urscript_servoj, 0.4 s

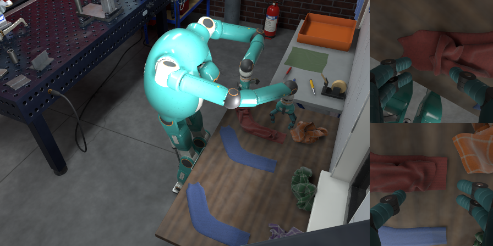R joints 86 21 -68 52 80 -87 49, 567 -34 887, 1 0 -100, 100 -2 1, 69, tips 0 -44 146, 12 42 147, -12 43 147. L joints 68 48 -70 126 -108 91 30, 317 106 863, 0 1 -100, 50 -86 -1, 51, tips 0 33 145, 12 -34 146, -12 -34 146. Torso joints 486. Base. Camera 650 -1306 2078, -33 64 -70, 91 42 -4
servoj([1.4988, 0.3609, -1.1912, 0.9132, 1.3902, -1.5129, 0.8529]) # right
rq_move(115) # right
set_thumb([0.000, -0.044, 0.146]) # right
set_index([0.012, 0.042, 0.147]) # right
set_middle([-0.012, 0.043, 0.147]) # right
servoj([1.1925, 0.8331, -1.2220, 2.1910, -1.8797, 1.5829, 0.5277]) # left
rq_move(153) # left
set_thumb([0.000, 0.033, 0.145]) # left
set_index([0.012, -0.034, 0.146]) # left
set_middle([-0.012, -0.034, 0.146]) # left
set_torso([0.486])
set_base([0.000, 0.000, 0.0000])

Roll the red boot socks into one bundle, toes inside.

rq_move(114) # right
set_index([0.012, 0.043, 0.147]) # right
servoj([1.1753, 0.8095, -1.2444, 2.1461, -1.9136, 1.5538, 0.4791]) # left
rq_move(172) # left
set_thumb([0.000, 0.028, 0.145]) # left
set_index([0.012, -0.029, 0.146]) # left
set_middle([-0.012, -0.029, 0.146]) # left
